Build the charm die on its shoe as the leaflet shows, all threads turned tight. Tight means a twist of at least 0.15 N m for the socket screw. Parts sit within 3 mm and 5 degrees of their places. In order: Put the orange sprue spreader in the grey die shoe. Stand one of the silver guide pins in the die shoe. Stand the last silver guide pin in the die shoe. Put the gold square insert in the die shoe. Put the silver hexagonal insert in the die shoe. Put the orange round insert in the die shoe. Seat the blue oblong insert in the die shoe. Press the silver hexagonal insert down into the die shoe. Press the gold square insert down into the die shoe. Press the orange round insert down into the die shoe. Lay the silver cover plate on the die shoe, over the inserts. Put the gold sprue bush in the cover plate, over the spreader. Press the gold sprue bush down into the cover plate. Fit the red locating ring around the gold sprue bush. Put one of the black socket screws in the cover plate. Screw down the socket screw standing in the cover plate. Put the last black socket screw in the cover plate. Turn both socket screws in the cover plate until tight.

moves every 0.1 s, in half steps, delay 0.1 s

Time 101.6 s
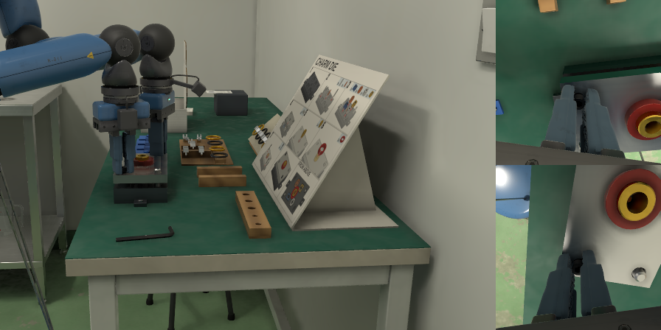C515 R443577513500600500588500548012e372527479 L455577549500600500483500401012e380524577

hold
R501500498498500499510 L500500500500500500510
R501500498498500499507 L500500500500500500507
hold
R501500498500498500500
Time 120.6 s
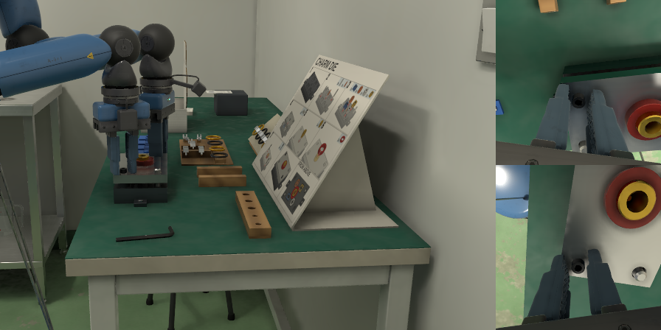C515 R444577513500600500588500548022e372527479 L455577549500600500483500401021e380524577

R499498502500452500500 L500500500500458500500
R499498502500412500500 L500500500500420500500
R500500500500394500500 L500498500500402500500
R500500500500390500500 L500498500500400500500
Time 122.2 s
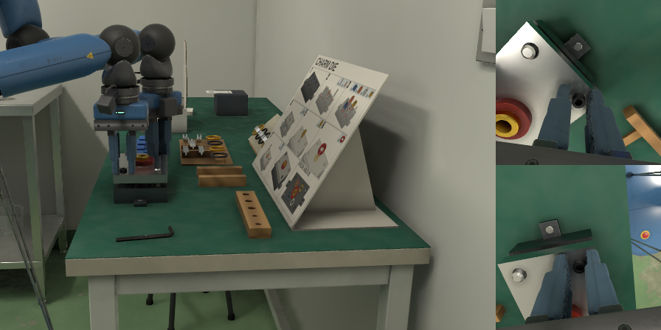C515 R444577513501600500402501479019e371527479 L455577549500600500564500577019e380524577

R500500500498390499500 L500500500500398500500
R500500500498398499500 L500498500500400500500
R499500502500436500500 L500498500498400499500
L500500500498406499500
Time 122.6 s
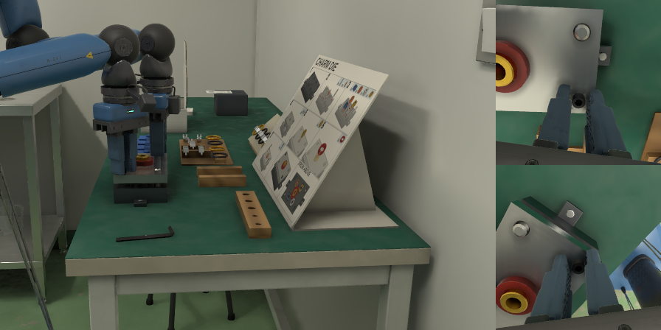C515 R444577513501600500448500414019e371527479 L455577549500600500492500600019e380524577

R500498500500496500500 L500500500500442500500
L500500500500480500500
hold
R500500500500502500481 L500500500500500500481
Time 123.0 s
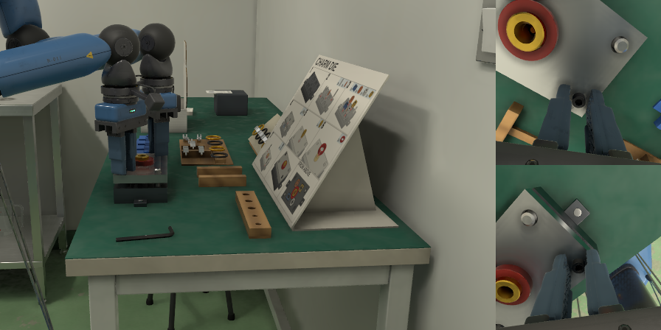C515 R444576513501600500458500409019e371527479 L455577549500600500449500586019e380524577

hold
hold
hold
hold
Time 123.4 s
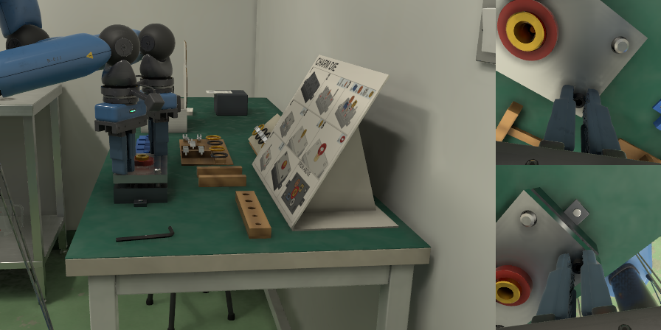C515 R444577513501600500457500410012e371527479 L455577549500600500449500586012e380524577

hold
R500500500500506500500 L500498500500508500500
R500500500500546500500 L500498500500542500500
R500500500500588500500 L500498500500580500500
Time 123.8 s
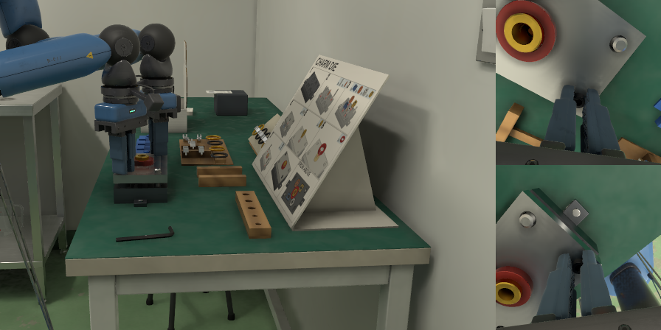C515 R444577513501600500451500413012e371527479 L455577549500600500455500589012e380524577

R500500500500606500500 L500498500500598500500
R500500500500610500500 L500498500500600500500
R500500500502610501500 L500498500502600501500
R500500500502610501500 L500500500502602501500
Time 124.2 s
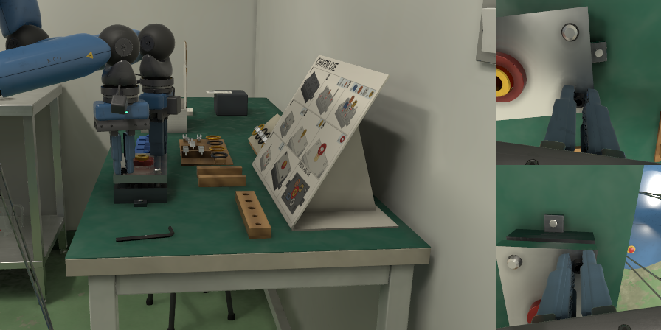C515 R443577513500600500403500474012e372527479 L455577549500600500526500597012e380524577

R502500501500610500500 L500500500502602501500
R502500501500610500500 L500500500500600500500
R502500501501610498500 L500500500500600500500
R502500501501610498500 L500500500500602500500
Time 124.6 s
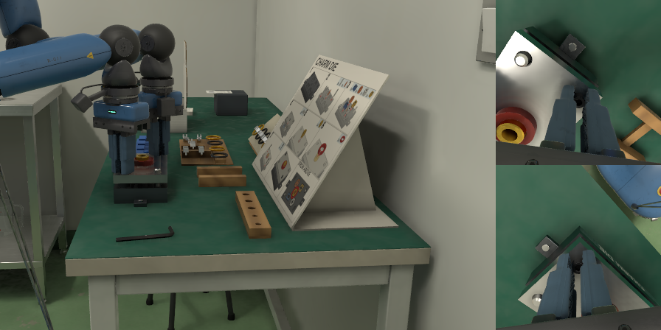C515 R443577513500600500411500545012e372527479 L455577549500600500580500560012e380524577

R502500501500610500500 L500500500502602501500
R502500501500610500500 L500500500502600501500
R502500501501610498500 L500500500500600500500
R502500501501610498500 L500500500500602500500
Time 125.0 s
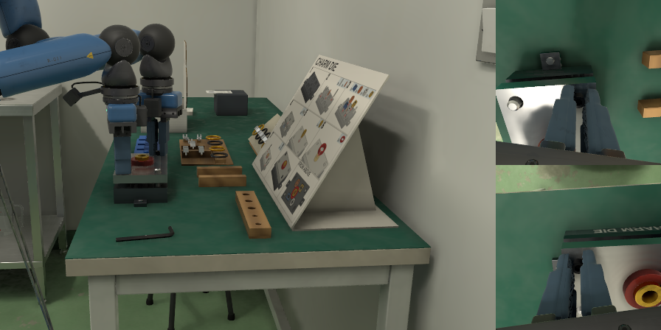C515 R443577513500600500484500599012e372527479 L455577549500600500597500477012e380524576

R503500500501610498500 L500500500500602500500
R503500500500610500500 L500500500500600500500
R503500500501610498500 L500500500502600501500
R503500500501602498500 L500500500502602501500
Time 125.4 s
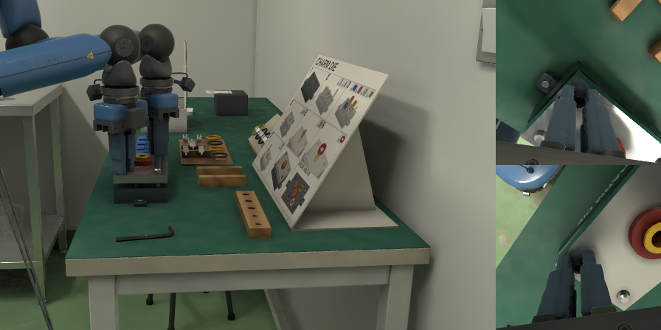C515 R443577513500600500563500578012e372527479 L455577549500600500554500416012e380524577

R501500498501564498500 L500500500502602501500
L500500500500594500500
R501500498500504500500 L500500500500558500500
L500500500500520500500
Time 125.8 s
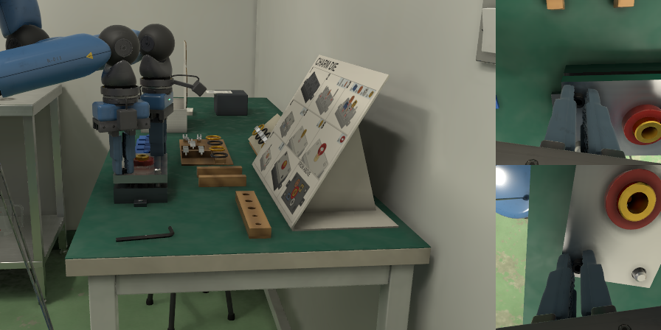C515 R443577513500600500588500548012e371527479 L455577549500600500492500400012e380524577

hold
hold
R501500498500498500510 L500500500500500500510
R501500498500498500507 L500500500500500500507
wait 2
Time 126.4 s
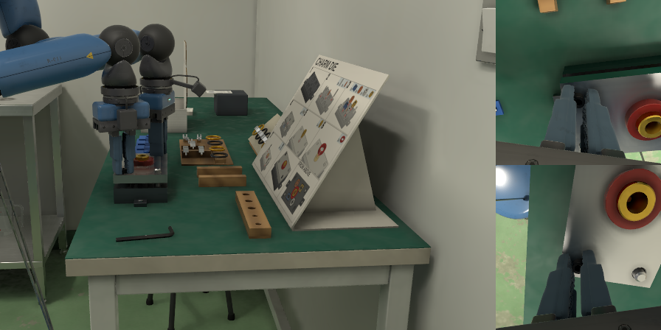C515 R443577513500600500588500548013e372527479 L455577549500600500482500402012e380524577

hold
hold
R500500500500492500500 L500498500500492500500
R499500502500456500500 L500498500500456500500
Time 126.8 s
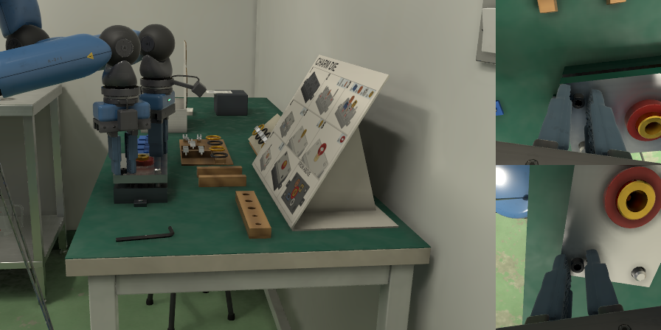C515 R444577513500600500588500548019e372527479 L455577549500600500483500402019e380524577

R499498502500416500500 L500498500500420500500
R500498500500398500500 L500500500500402500500
R500500500500396500500 L500500500500398500500
R500500500500396500500 L500500500500400497500
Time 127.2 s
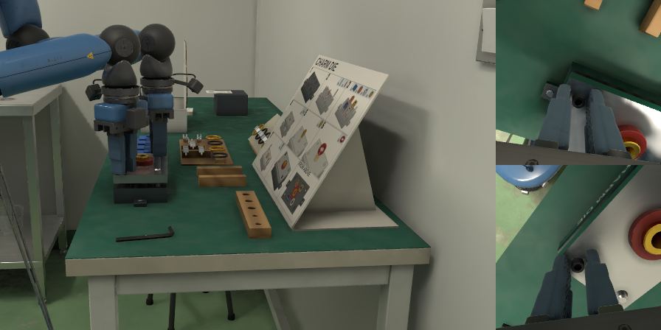C515 R444577513500600500543500590019e372527479 L455577549500600500542500409019e380524577

R500500500498396499500 L500498500500400497500
R498498499498396499500 L500498500500398500500
R498498499500396500500 L500500500499398502500
R500500500500396500500 L500500500500400500500
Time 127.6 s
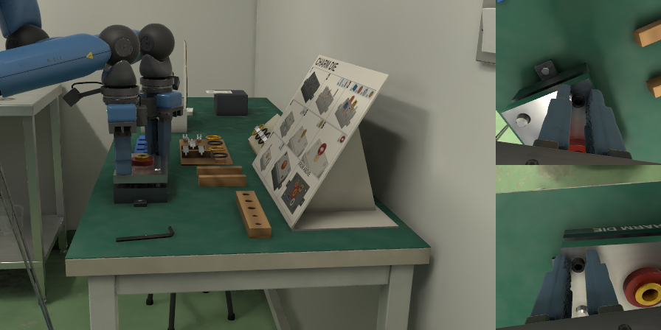C515 R443577513501600500466500594019e371527479 L455577549500600500593500464019e380524577

R500500500500396500500 L500500500500400500500
R500500500498394499500 L500498500498398499500
R500498500498396499500 L500498500498398499500
R500498500500396500500 L500500500500400500500
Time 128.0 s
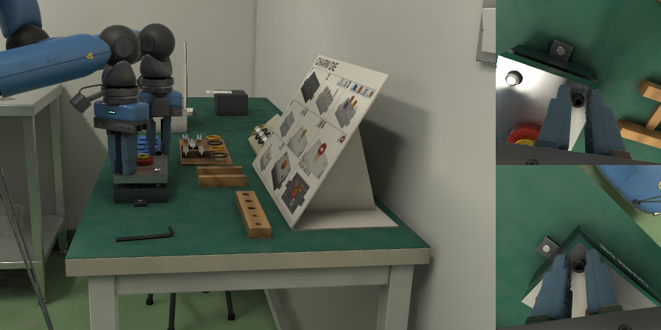C515 R444577513501600500409501541019e371527479 L455577549500600500592500539019e380524577

R500498500500396500500 L500500500500400500500
R500500500498394499500 L500500500500398500500
R500500500498396499500 L498500499498398499500
R500500500500396500500 L500498500498400499500
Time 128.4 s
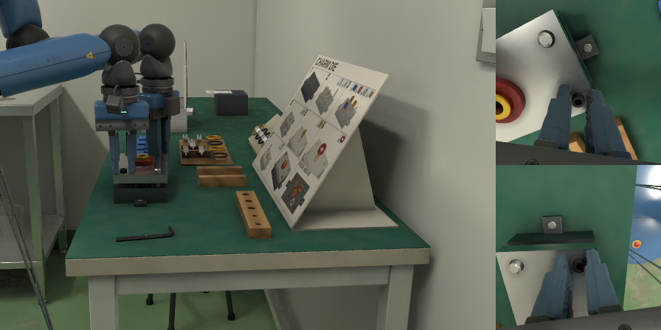C515 R444577513501600500407501464019e371527479 L455577549500600500539500592019e380524577

R500500500500396500500 L499498502500400500500
R500498500498396499500 L500500500500400500500
R500498500498402499500 L500500500500406500500
R499500502500440500500 L500498500500440500500
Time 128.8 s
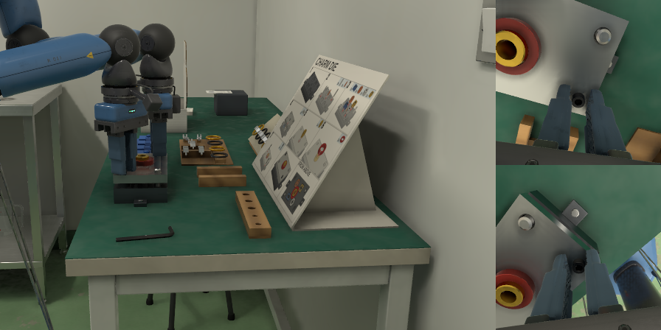C515 R444576513501600500460500408019e372527479 L455577549500600500465500594019e380524577

R500500500500480500500
hold
R500500500500500500481 L500500500498500499481
hold
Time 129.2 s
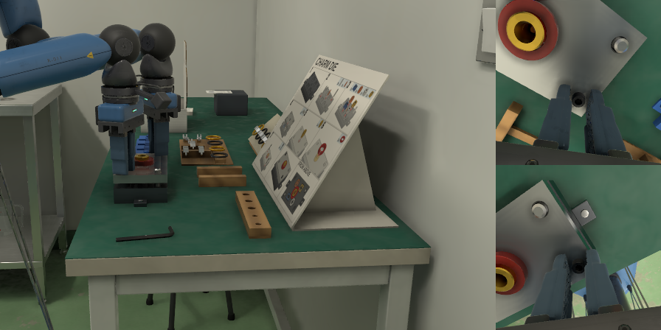C515 R444576513501600500477500403019e372527479 L455576549500600501449499586019e380524576

hold
hold
hold
hold
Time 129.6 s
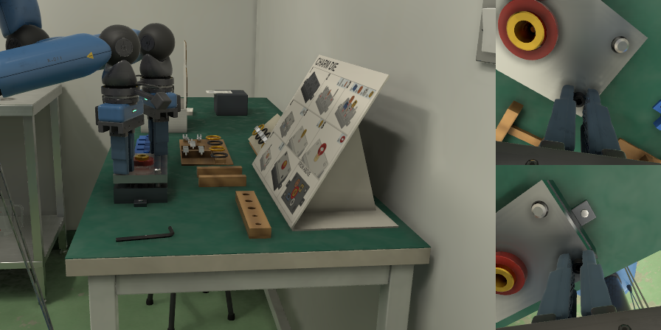C515 R444577513500600500477500403011e372527479 L455576549500600500449500586012e380524577

R500498500500508500500 L498500499500508500500
R500498500500546500500 L498500499502544501500
R500498500500588500500 L498500499502580501500
R500498500500606500500 L498500499500598500500
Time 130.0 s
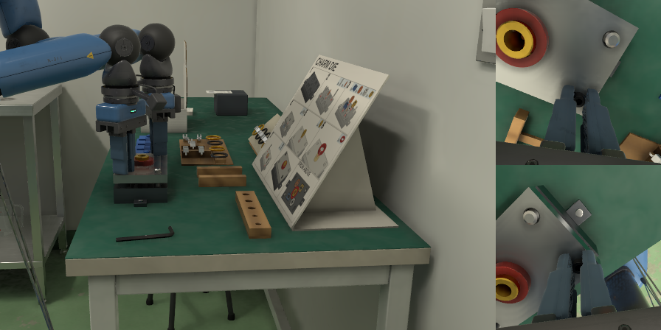C515 R444577513500600500454500411011e372527479 L455577549500600500470500595012e380524577

R499498502500610500500 L500500500500600500500
R499498502500610500500 L500500500502600501500
R499498502503610500500 L500500500502602501500
R499498502503610500500 L500500500500602500500
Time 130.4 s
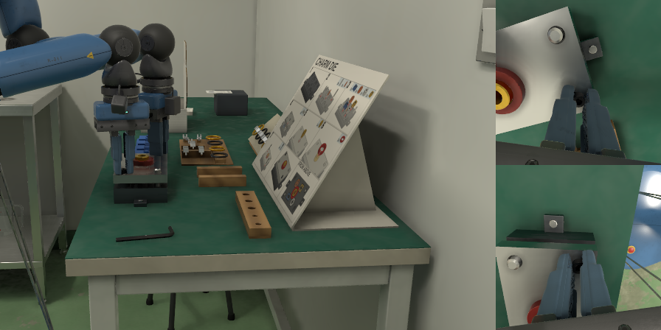C515 R444577513500600500403500474011e372527479 L455577549500600500544500590012e380524577

R502498501500610500500 L500500500500602500500
R502498501500610500500 L499500502500600500500
R502498501501610498500 L499500502502600501500
R502500501501612498500 L499500502502602501500
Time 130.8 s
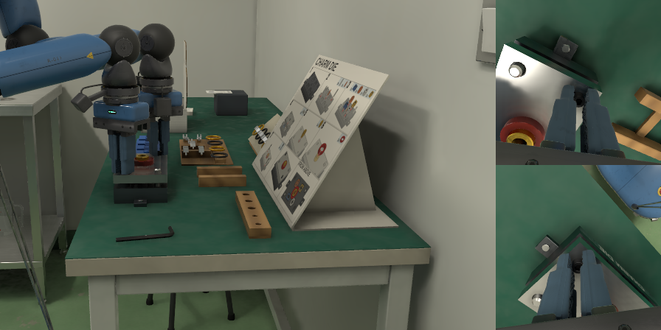C515 R443577513500600500416500554012e372527479 L455577549500600500594500534012e380524577

R500500500500612500500 L499500502502602501500
R500500500502612501500 L500500500500600500500
R500500500502612501500 L500500500500602500500
R500500500500610500500 L500500500500602500500
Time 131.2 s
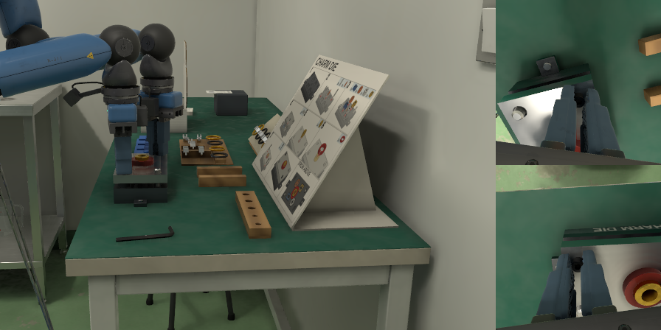C515 R444577513500600500474500597012e372527479 L455577549500600500595500468012e380524577

R498500499500610500500 L500500500500602500500
R499500502500612500500 L500500500500602500500
R500500500500604500500 L500500500500602500500
R500500500501564498500 L500500500500602500500
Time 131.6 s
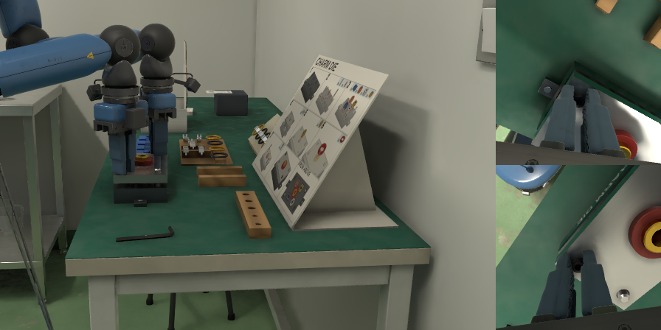C515 R443577513500600499562500578012e372527479 L455577549500600500538500407012e380524577

R500500500501524498500 L500500500500596500500
L500500500501560498500
L500500500501522498500
hold
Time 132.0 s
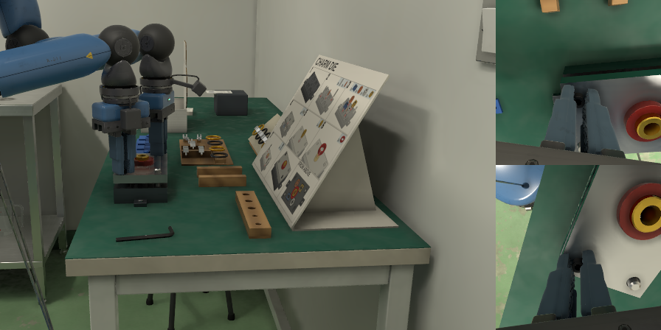C515 R444577513501600500576499565011e371527479 L455577549501600500485500401012e380524577

hold
R500500500502500501510 L500500500500500500510
L500500500500500500509
R500500500500500500500
hold
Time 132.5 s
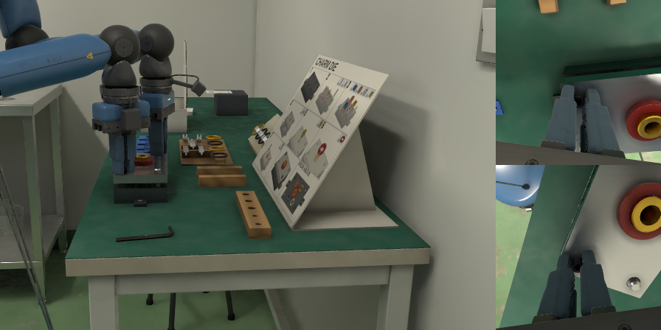C515 R444577513500600500576499565011e371527479 L455577549501600500483500401012e380524577

hold
hold
R500496500500498500503 L500496500500500500504
R500482500500494500500 L500482500500494500500
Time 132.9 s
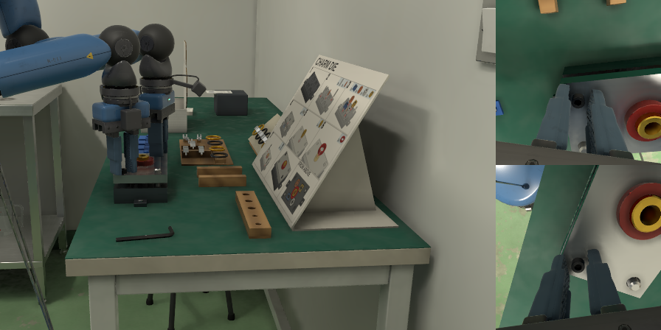C515 R444577513500600500576499565021e371527479 L455577549501600500483500401021e380524577

R500466497500488500507 L499466504500488500511
R502456481500480500500 L497458518500480500500
R505458464500472500508 L494458538500472500508
R507474440500470500500 L492472561500470500500
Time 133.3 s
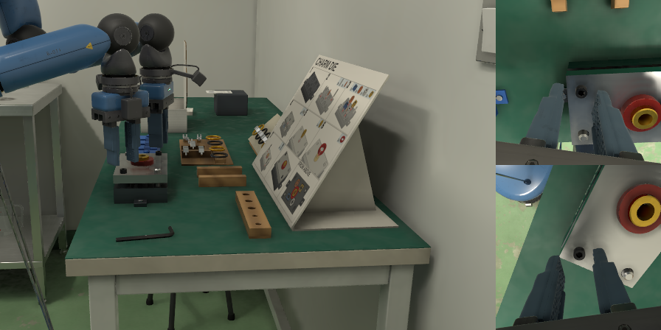C515 R444572512501600500571499570031e372527479 L455572550501600500489500401032e380524577

R510490420499470502507 L489490579500470500507
R510498413497470500500 L488498586499470502500
R509498417498472499504 L488498583502472501503
R507500433498478499500 L491498566502478501500
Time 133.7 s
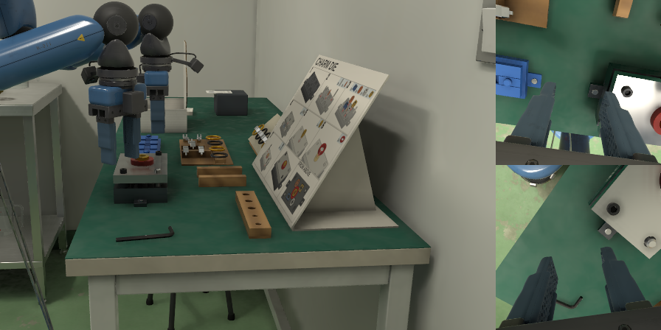C515 R446567495500600501551499586046e370527478 L452567566500600500515499401047e375525582

R506500452498484499500 L494500545500484500500
R505500474499490502500 L498500523
L500500507
L499500502502500501500
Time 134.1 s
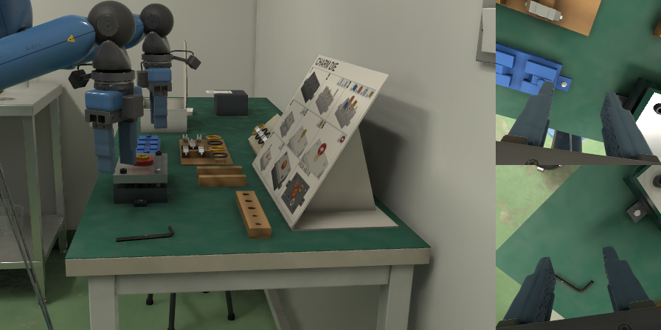C515 R447567484500600501540499592050e370527478 L451567577501600500527499404050e373526584

hold
hold
hold
hold
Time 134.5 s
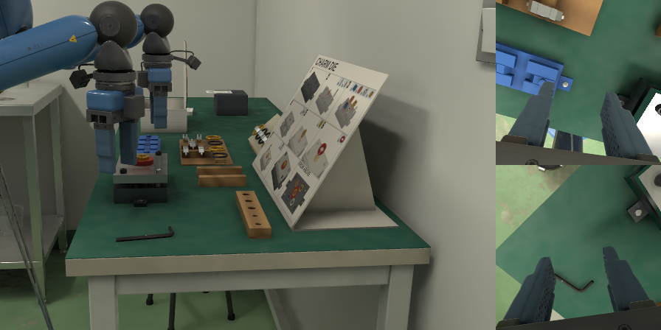C515 R447567484500600500539500592050e370527478 L451567577500600500528500404050e373526584

hold
hold
hold
hold
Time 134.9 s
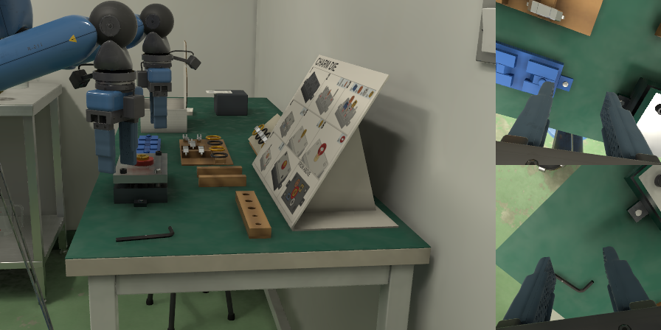C515 R447567484500600500539500592050e370527478 L451567577500600500527500404050e373526584

hold
hold
hold
hold
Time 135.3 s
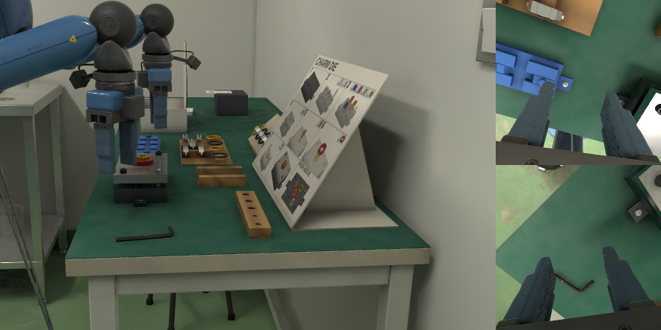C515 R447567484500600500539500592050e370527478 L451567577500600500527500404050e373526584

done
